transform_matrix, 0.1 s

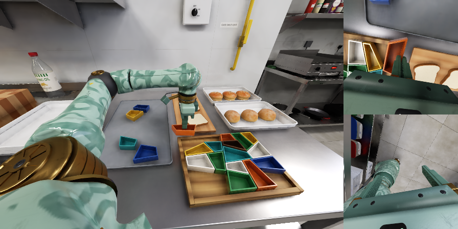R 348 -329 1087, 0 0 -100, -1 -100 0, 110. L 468 351 968, -1 0 -100, 61 79 -1, 3. Base. Head 50 34. Camera 161 68 1302, 53 64 -56, 77 -64 0
right matrix: 1.000 -0.007 0.001 0.348 -0.007 -1.000 -0.002 -0.329 0.001 0.002 -1.000 1.087; gripper: 0.110
left matrix: -0.794 0.607 -0.014 0.468 0.608 0.794 0.000 0.351 0.011 -0.009 -1.000 0.968; gripper: 0.003
base: 0.000 0.000 0.000
head: 0.878 0.592

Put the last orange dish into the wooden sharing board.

right matrix: 1.000 -0.006 0.001 0.348 -0.006 -1.000 -0.001 -0.329 0.001 0.001 -1.000 1.088
left matrix: -0.812 0.584 0.000 0.513 0.584 0.812 -0.010 0.307 -0.006 -0.008 -1.000 0.969; gripper: 0.000
